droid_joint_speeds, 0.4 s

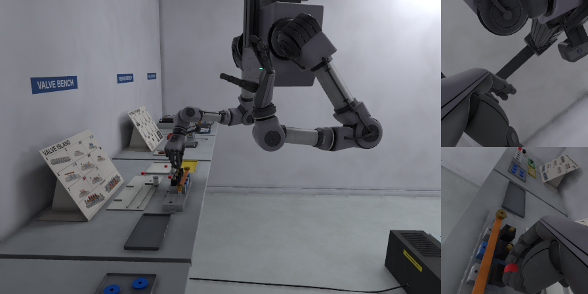R joints -19 25 119 50 -73 -48, 328 -279 123, -2 -2 -100, 53 85 -3, 10, tips 15 33 124, 21 57 125, 5 58 125, -12 43 56, -28 40 51. L joints -40 11 137 7 69 5, 244 278 573, 76 -17 62, 61 -13 -78, 96, tips 15 12 123, 26 -105 124, 5 -106 125, -16 -106 122, -40 -102 103. Torso joints 668. Base. Camera 519 1078 545, -27 -93 -24, -96 27 1

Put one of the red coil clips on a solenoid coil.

[0.02, -0.04, -0.04, -0.03, -0.02, -0.03, 1.00, 0.000, 0.000, 0.000, 0.000, 0.000, 0.000, 0.000, 0.000, 0.000, 0.000, 0.000, 0.000, 0.000, 0.000, 0.000, 0.00, 0.01, 0.00, 0.01, 0.00, -0.01, 0.00, 0.000, 0.000, 0.000, 0.000, 0.000, 0.000, 0.000, 0.000, 0.000, 0.000, 0.000, 0.000, 0.000, 0.000, 0.000, 0.000, 0.000, 0.000, 0.000]
